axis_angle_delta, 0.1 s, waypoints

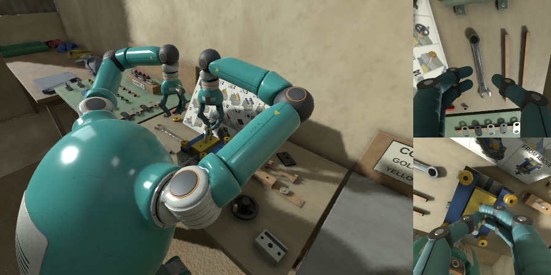R 398 1 1012, 0 -7 -100, 49 -87 6, 0, tips 0 -8 145, 12 6 145, -12 10 147. L 373 196 997, -1 0 -100, -99 17 1, 28, tips 0 23 145, 12 -22 146, -12 -21 147. Base. Camera -96 -437 1453, 58 54 -61, 69 -72 2

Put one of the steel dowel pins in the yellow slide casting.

right position: 0.0 0.1 -0.2; rotation: -0.97 0.24 -0.02 0.7; thumb: 0.0 0.3 -0.1; index: 0.0 0.0 0.1; middle: 0.0 -0.5 -0.2
left position: 0.0 -0.1 0.0; rotation: 0.47 -0.88 -0.04 0.6; gripper: 2.8; thumb: 0.0 0.0 0.0; index: 0.0 0.1 0.0; middle: 0.0 0.0 0.0
base: -0.1 0.0 0.0
